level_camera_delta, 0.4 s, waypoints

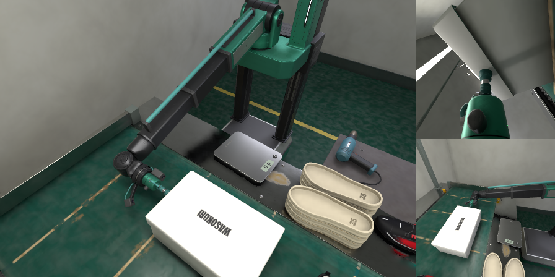R -114 664 420, 80 0 -60, 19 95 26, 0. Camera 1547, 0 71 70, 100 0 0

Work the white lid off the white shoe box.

R500500500500500500540
